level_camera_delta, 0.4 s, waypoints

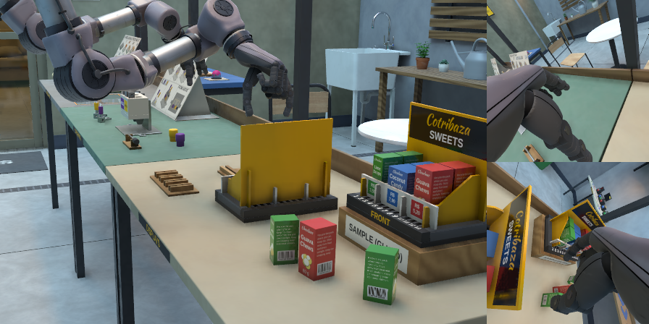R 52 210 1249, -1 92 -38, 99 -6 -15, 40, tips 15 9 124, 24 84 126, 5 44 74, -11 40 66, -27 37 59. L -138 208 1820, 20 97 12, -25 17 -95, 96, tips 15 12 123, 26 -105 124, 5 -106 125, -16 -106 122, -40 -102 103. Base. Camera 460, 0 25 97, 100 -1 0

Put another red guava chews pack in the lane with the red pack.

R535500394514548496501t500499500i499500500m500500499r500500500l500500500 L500500500500500500500 B500500500
